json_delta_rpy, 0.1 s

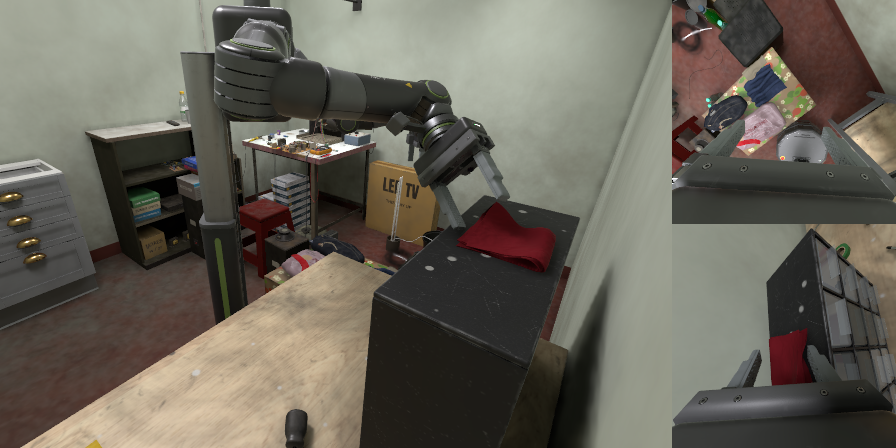R 391 -694 346, 14 -82 -55, -44 44 -78, 66. L 641 234 146, 0 0 -100, 0 -100 0, 110. Camera 132 -1117 534, 12 89 -44, 99 -12 3

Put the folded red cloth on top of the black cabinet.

{"right": {"position": {"x": -4.2, "y": 4.1, "z": 1.4}, "rotation": {"roll": 0.5, "pitch": 1.3, "yaw": -0.7}}}
